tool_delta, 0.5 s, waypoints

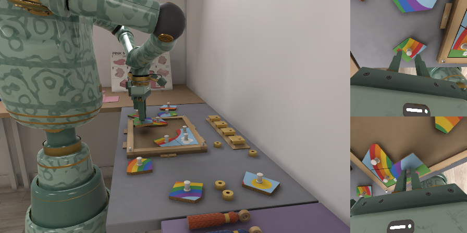R -126 283 941, 0 100 -2, -12 -2 -99, 14. L -179 300 1172, -1 100 0, -8 0 -100, 36. Base. Camera 357, 0 29 96, 100 1 0

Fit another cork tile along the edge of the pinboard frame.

R494496512501500500486 L500500500500500500500 B500500500
